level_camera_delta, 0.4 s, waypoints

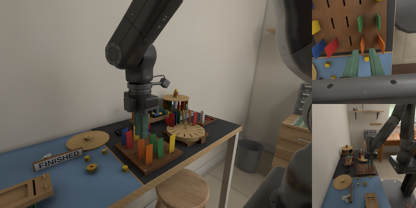R -45 213 429, 0 100 0, 64 0 -77, 19. Base. Camera 1117, 0 28 96, 100 0 0

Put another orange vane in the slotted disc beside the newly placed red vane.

R500529501500500500481 B500500500
